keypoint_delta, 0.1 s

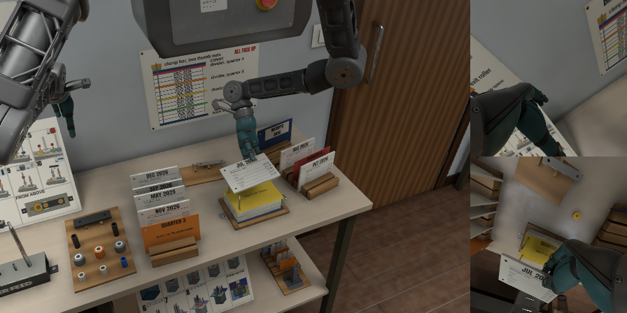R 51 756 962, 25 16 -96, 8 98 18, 0, tips 15 39 124, 24 54 125, 6 55 125, -10 42 56. L -463 620 956, 0 100 0, 39 0 -92, 96, tips 15 12 123, 21 -106 124, 4 -106 125, -13 -107 122. Base. Camera 915, 0 61 79, 100 0 0

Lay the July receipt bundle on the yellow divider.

R508529511500486500500477497t503522491i497490496m499491496r500500500 L500500500 B500500500
